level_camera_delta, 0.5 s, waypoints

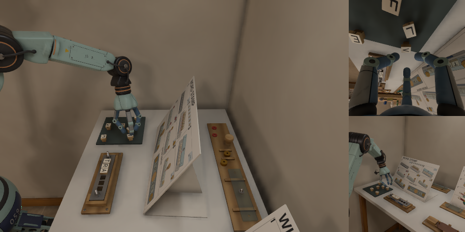R -173 551 685, 12 94 -32, 98 -17 -13, 38, tips 0 -27 147, 24 14 146, -23 13 146. Base. Camera 618, 1 58 82, 100 -1 0

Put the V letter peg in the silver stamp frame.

R498527499500501500501t500499499i499500500m500500500
